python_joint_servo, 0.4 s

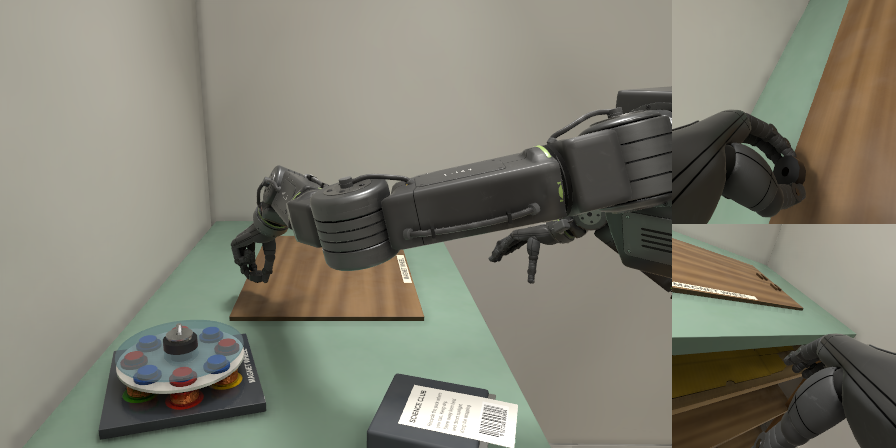R joints -10 12 -7 135 12 -71 23, 431 -147 13, 20 29 -93, 98 -5 20, 81, tips 13 -10 103, 18 89 104, 3 90 105, -11 90 102, -24 88 86. L joints 69 50 -73 77 52 -58 43, 653 340 55, 0 0 -100, -98 -19 0, 22, tips 13 -23 104, 21 -57 105, 6 -58 105, -8 -34 50, -18 -33 46. Torso joints 714. Base. Camera -196 848 430, 74 -61 -27, -64 -77 -1
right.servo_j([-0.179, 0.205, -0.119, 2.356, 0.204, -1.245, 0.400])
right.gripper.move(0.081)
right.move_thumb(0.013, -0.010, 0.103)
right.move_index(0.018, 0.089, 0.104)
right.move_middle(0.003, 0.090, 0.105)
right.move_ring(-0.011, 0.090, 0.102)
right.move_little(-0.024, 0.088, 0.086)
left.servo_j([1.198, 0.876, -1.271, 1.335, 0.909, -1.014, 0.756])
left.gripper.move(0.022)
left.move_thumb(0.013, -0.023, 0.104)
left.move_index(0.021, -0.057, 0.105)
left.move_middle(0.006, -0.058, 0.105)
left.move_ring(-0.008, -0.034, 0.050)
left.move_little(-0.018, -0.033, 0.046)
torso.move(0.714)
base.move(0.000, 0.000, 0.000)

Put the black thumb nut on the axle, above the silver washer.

right.servo_j([-0.179, 0.205, -0.119, 2.355, 0.204, -1.244, 0.400])
left.servo_j([1.179, 1.183, -1.224, 1.574, 0.940, -1.106, 0.879])
left.gripper.move(0.008)
left.move_thumb(0.016, -0.055, 0.090)
left.move_index(0.018, -0.039, 0.099)
left.move_middle(0.005, -0.040, 0.097)
left.move_ring(-0.008, -0.034, 0.049)
left.move_little(-0.018, -0.033, 0.044)
